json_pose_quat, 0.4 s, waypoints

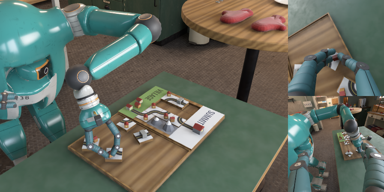R 384 -158 275, -10 94 -33, 99 9 -5, 126, tips 0 -75 146, 12 74 147, -12 74 147. L 558 49 57, 47 5 -88, -29 -94 -20, 6, tips 0 12 145, 12 -9 145, -12 -14 147. Base. Camera 1112 -282 679, -64 53 -55, 64 77 1
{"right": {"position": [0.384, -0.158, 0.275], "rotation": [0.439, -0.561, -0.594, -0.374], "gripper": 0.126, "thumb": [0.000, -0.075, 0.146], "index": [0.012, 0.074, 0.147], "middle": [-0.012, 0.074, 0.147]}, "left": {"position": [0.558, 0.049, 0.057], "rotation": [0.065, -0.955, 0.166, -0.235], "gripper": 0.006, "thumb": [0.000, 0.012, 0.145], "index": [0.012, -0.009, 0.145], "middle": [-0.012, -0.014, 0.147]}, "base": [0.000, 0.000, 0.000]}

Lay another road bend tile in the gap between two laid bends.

{"left": {"position": [0.539, 0.096, 0.086], "rotation": [0.056, -0.947, 0.219, -0.230], "gripper": 0.000, "thumb": [0.000, 0.008, 0.143], "middle": [-0.012, -0.009, 0.145]}}
